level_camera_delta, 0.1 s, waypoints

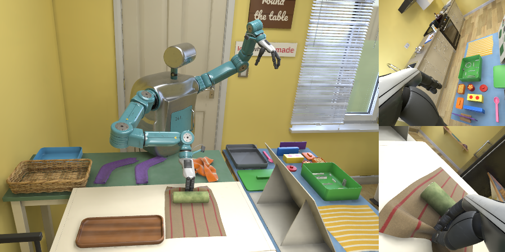R 33 761 1120, 0 100 0, 11 0 -99, 0, tips 15 42 124, 21 56 124, 4 50 126. L 443 304 1683, 0 100 0, -81 0 58, 96, tips 15 12 123, 21 -106 124, 4 -106 125. Base. Camera 780, 2 38 92, 100 -5 0

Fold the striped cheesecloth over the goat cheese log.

R504459460501499500500t502520492i499491496m501492496 L500500500500500500500 B500500500
